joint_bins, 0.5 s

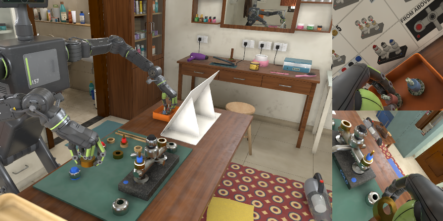R joints 72 55 -64 92 78 -63 3, 566 -253 190, 1 0 -100, 86 52 1, 36, tips 15 21 124, 24 73 126, 6 72 125, -10 43 56, -22 42 51. L joints 87 89 -114 87 94 -26 -4, 430 551 43, -1 -1 -100, -100 -1 1, 13, tips 15 -32 124, 24 -60 125, 6 -60 125, -10 -42 58, -21 -41 53. Torso joints 445. Base. Camera 1076 -746 652, -42 82 -40, 88 47 3

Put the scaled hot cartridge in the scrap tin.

128 128 128 128 128 128 128 56 128 128 128 128 128 128 128 128 128 128 128 128 128 128 128 128 128 128 127 130 128 126 28 127 133 129 128 125 129 128 127 129 128 128 128 127 128 128 128 128 128 128
